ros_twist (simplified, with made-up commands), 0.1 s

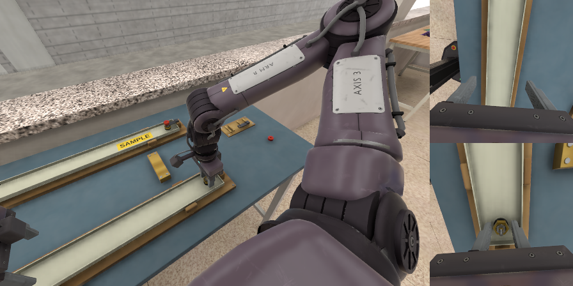R 379 -249 33, 0 0 -100, 99 -11 0, 36. L 430 175 114, 0 0 -100, 99 -12 0, 92. Base. Camera 117 -54 524, 53 -47 -70, -66 -75 0

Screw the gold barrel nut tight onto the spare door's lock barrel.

right_twist: {linear: {x: 0.002, y: 0.004, z: -0.002}, angular: {x: 0.00, y: 0.01, z: 2.10}}
right_gripper: {position: 0.036}
left_twist: {linear: {x: 0.000, y: 0.000, z: 0.000}, angular: {x: 0.00, y: 0.00, z: 0.00}}
left_gripper: {position: 0.092}
cmd_vel: {linear: {x: 0.000, y: 0.000}, angular: {z: 0.00}}
